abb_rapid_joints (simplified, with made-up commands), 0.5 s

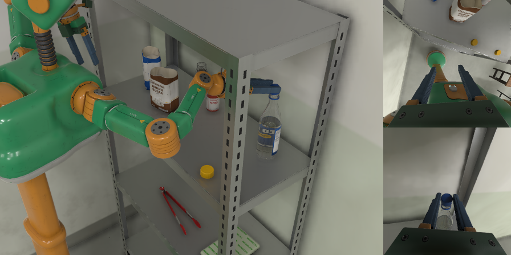R joints 70 91 -59 114 32 -52 -115, 482 -430 1284, 89 -38 -26, -39 -92 1, 30. L joints 150 46 -90 124 -37 88 98, 218 81 1283, 13 -21 -97, 23 -95 24, 56. Torso joints 945. Camera -415 -979 1908, 58 56 -60, 69 -72 -1
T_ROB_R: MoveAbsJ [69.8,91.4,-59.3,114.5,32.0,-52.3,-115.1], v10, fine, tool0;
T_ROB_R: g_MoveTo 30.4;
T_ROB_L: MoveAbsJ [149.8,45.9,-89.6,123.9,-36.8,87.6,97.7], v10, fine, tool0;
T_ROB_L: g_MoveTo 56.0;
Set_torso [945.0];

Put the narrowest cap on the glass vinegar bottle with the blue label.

T_ROB_R: MoveAbsJ [76.7,82.3,-52.9,103.1,52.3,-67.7,-136.6], v100, fine, tool0;
T_ROB_R: g_MoveTo 0.0;
T_ROB_L: MoveAbsJ [149.8,45.9,-89.6,123.9,-36.8,87.6,97.8], v10, fine, tool0;
